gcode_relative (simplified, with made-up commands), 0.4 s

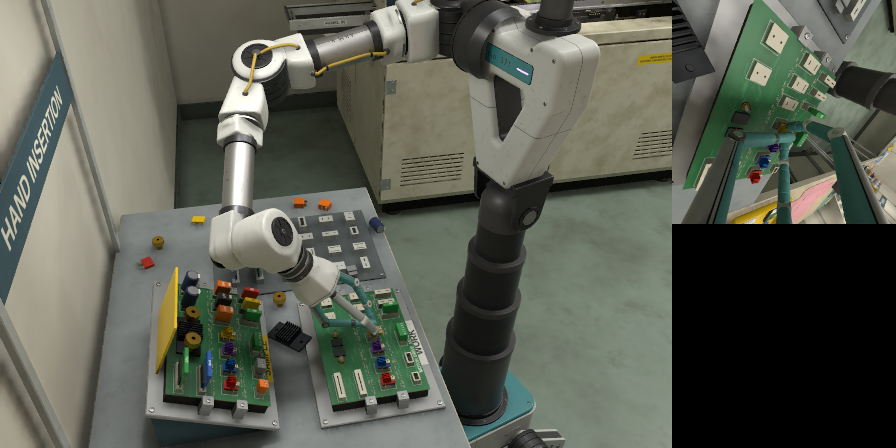R 362 81 52, -56 18 -81, -77 25 59, 10, tips 0 13 191, 9 5 201, -10 6 201. Base. Camera 758 748 892, -35 -71 -61, -89 45 -1

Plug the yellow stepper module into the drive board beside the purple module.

G91 G1 X2.5 Y-0.7 Z-3.5 A0.4 B1.0 C0.0 S0.0
